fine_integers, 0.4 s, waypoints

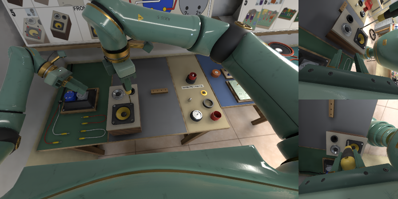R 389 57 277, 0 0 -100, -91 -42 0, 31. L 445 268 186, -25 -70 -67, -83 -20 52, 40. Base. Head -5 59. Camera 127 -5 596, 51 -4 -86, -9 -100 0
38867,5662,27736,-26424,16981,-23,3144,44538,26778,18569,19440,-12504,2376,3962,0,0,0,-852,10364

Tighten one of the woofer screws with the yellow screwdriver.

38577,5655,27687,-20530,23780,48,69,44517,26733,18587,19443,-12507,2377,3962,7,22,2,-846,10361
